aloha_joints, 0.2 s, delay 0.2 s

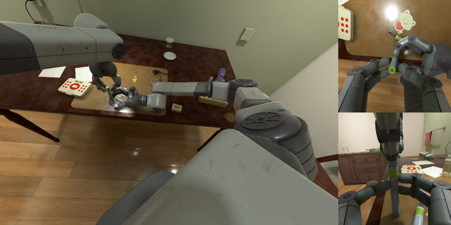R joints 48 61 -65 101 -147 -20 -64, 607 -130 77, 67 75 0, 75 -67 0, 10, tips 0 -15 129, 12 12 130, -12 12 130. L joints 122 -10 -114 73 113 -73 125, 598 -138 142, 7 7 -99, -66 -75 -10, 16, tips 0 16 146, 12 -18 147, -12 -16 146. Torso joints 180. Camera 168 -54 582, 34 -43 -84, -63 -76 14
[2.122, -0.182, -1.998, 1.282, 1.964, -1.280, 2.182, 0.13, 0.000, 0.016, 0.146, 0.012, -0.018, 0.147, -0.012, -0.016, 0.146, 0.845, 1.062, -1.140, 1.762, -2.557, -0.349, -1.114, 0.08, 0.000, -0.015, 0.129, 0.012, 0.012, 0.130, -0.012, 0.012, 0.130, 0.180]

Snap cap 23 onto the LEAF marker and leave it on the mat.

[2.126, -0.178, -1.990, 1.284, 1.969, -1.286, 2.184, 0.17, 0.000, 0.020, 0.146, 0.012, -0.019, 0.147, -0.012, -0.019, 0.146, 0.842, 1.062, -1.140, 1.761, -2.556, -0.348, -1.115, 0.00, 0.000, -0.007, 0.125, 0.012, 0.005, 0.125, -0.012, 0.005, 0.125, 0.180]
